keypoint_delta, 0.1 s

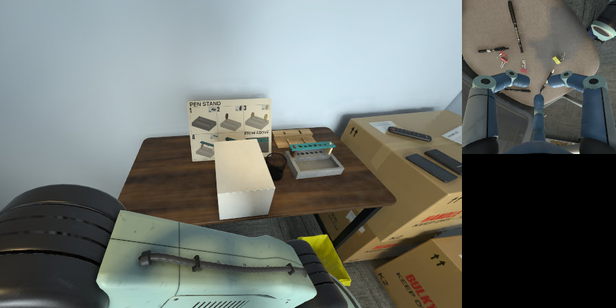R -276 745 -29, -17 99 -2, 85 14 -50, 33, tips 0 -25 133, 21 12 133, -21 12 132. Base. Head -58 42. Camera 1384, 0 67 74, 100 0 0

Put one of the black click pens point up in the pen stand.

R504527479497502492508501492t500500500i500500500m500500500 B500500500
